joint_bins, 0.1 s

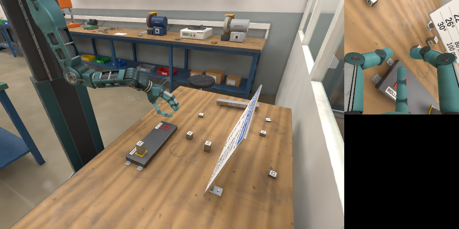R joints -33 4 94 33 -61 58, 480 295 86, 74 27 -62, 53 -80 28, 35, tips 0 -27 152, 22 13 151, -22 13 151. Torso joints 811. Base. Camera 999 -226 540, -60 59 -55, 71 71 -1

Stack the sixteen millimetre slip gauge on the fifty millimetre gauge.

117 138 114 120 133 133 75 128 128 128 128 128 128 128 128 128 128 128 128 128
